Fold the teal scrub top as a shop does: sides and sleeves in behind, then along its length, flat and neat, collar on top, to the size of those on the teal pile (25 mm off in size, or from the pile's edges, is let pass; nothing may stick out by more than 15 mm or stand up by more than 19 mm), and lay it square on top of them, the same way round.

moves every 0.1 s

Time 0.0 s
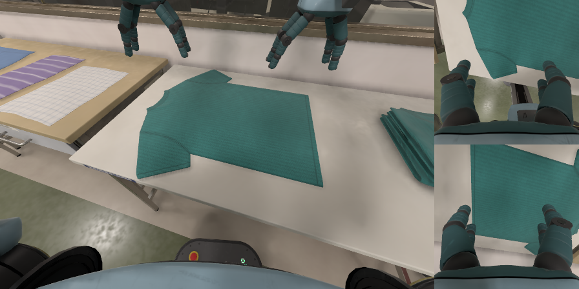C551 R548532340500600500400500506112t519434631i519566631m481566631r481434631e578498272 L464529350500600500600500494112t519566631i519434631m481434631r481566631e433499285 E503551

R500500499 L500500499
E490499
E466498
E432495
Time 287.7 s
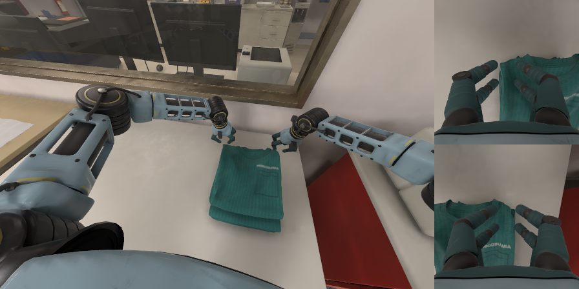C550 R572626354496596529598510480028t519478631i519522631m481522631r481478631e603553270 L509626367515596525598490481028t519522631i519478631m481478631r481522631e436549318 E515550

R490489476494500490500 L503489475498500512500
R493494484496500494500
R497498492
L500499497500500501500
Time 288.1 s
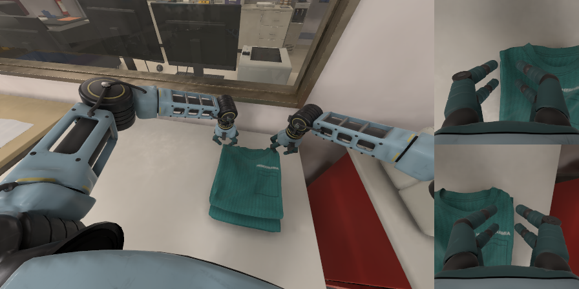C550 R570623349504597524598500480028t519478631i519522631m481522631r481478631e603550271 L509623361505597524598500481028t519522631i519478631m481478631r481522631e440546319 E515550

hold
hold
R497499492501504501500 L499500492500496499500
R495499486501508502500r500499500 L498500486500492498500i500499500
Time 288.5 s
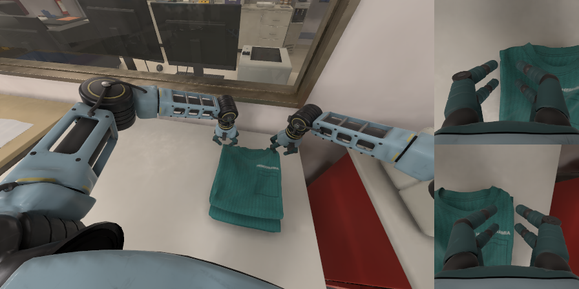C550 R570623348505597524598500480028t519478631i519522631m481522631r481478631e603550270 L510623360505597524598500481028t519522631i519478631m481478631r481522631e440546318 E515550

R494499480501512503500 L497500480500488497500
R493499478501514503500 L497499477499486497500
R493499476500515504500 L497499475499485496500
R492500475500516504500t500499500i500501500m500501500 L498500474499484496500t500501500m500499500e495494499
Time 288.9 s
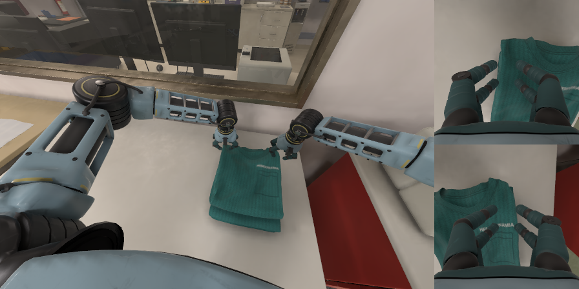C550 R568623342505597524594504466028t519478631i519522631m481522631r481477631e606549267 L509623354505597524600496495028t519522631i519477631m481478631r481522631e437545318 E515550

R492500474500516504500 L497500473499484496500e495494499
R491500473501517504500 L497500472499483496500e495495499
R491499473501517504500 L497500471499482496500
R491500472501518505500r500499500e508498491 L497500470499482496500t500501500i500499500r500501500
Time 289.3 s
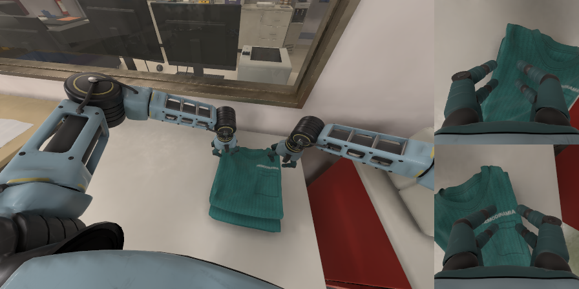C550 R565623334505597524586509449030t519477631i519523631m481523631r481477631e610549264 L508623345505597525599492514029t519523631i519477631m481477631r481522631e435543318 E515550

R491500471500518505500e507497491 L497500470499482495500
R491500470500519505500t500499500i500501500m500501500 L497500469498481495500m500499500
R491500470500519505500 L496500469498481495500
R490500470500520505500r500499500 L497499469498480495500i500499500r500501500
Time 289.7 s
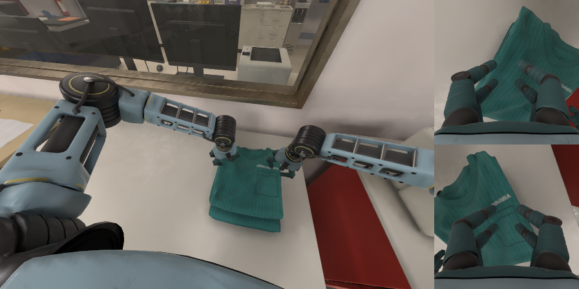C550 R562624325505597524573513433031t519476631i519524631m481523631r481477631e612548260 L507624336505597524593487535031t519524631i519477631m481477631r481523632e433543318 E515550

R490500470501520505500 L497500468499480495500
R490501469501520505500i500501500m500501500 L497501468499480495500t500501500m500499500
R490500468501520505500 L496501467499480495500
R490501468500521505500t500499500m500501500r500499500 L496501467499480495500i500499500r500501500
